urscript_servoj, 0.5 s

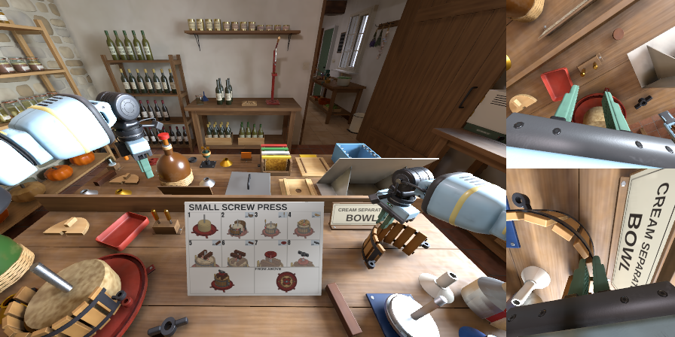R joints 96 53 -88 63 -95 78 -94, 567 -476 116, 1 -2 -100, 96 26 0, 9. L joints 118 36 -89 55 92 -98 -25, 626 354 312, 0 1 -100, -70 -72 -1, 40. Torso joints 460. Base. Camera 168 -1 635, 83 0 -57, 0 -100 0
servoj([1.6772, 0.9206, -1.5279, 1.1041, -1.6515, 1.3696, -1.6487]) # right
rq_move(235) # right
servoj([2.0523, 0.6319, -1.5620, 0.9674, 1.5995, -1.7088, -0.4364]) # left
rq_move(163) # left
set_torso([0.460])
set_base([0.000, 0.000, 0.0000])

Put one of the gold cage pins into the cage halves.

servoj([1.8274, 0.9590, -1.5240, 1.2807, -1.6280, 1.5331, -1.4828]) # right
rq_move(254) # right
servoj([1.8736, 0.6554, -1.5605, 1.0330, 1.5428, -1.5445, -0.4085]) # left
set_torso([0.461])
set_base([0.000, 0.000, 0.0001])
